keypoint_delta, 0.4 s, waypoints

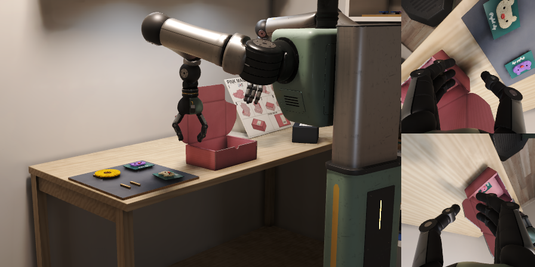R 202 343 2289, -24 94 -24, 11 -22 -97, 30, tips 0 -25 145, 23 23 147, 0 23 146, -23 23 147. L -40 433 1983, -1 100 1, -100 -1 -5, 49, tips 0 35 145, 23 -33 146, 0 -33 147, -23 -33 146. Base. Camera 563, 0 21 98, 100 1 0

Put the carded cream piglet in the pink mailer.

R499500500501499495500501504t500500500i500500500m500500500r500500500 L427512406517502473493499528t500500500i500500500m500500500r500500500 B500500500
